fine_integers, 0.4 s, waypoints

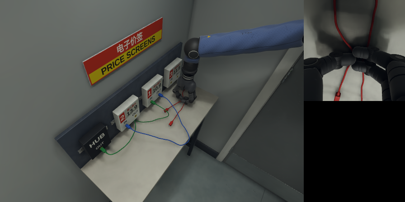R 768 -558 827, 1 0 -100, -99 -12 -1, 0, tips 0 -9 158, 15 6 160, -15 5 160. Camera 428 76 1597, 46 -48 -75, -73 -69 0
76811,-55751,82728,-23448,20812,-99,0,0,-885,15850,1517,558,15977,-1517,520,15988

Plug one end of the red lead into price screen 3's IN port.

75934,-60598,82803,-24111,20121,-68,0,0,-382,15514,1517,131,15745,-1517,177,15737
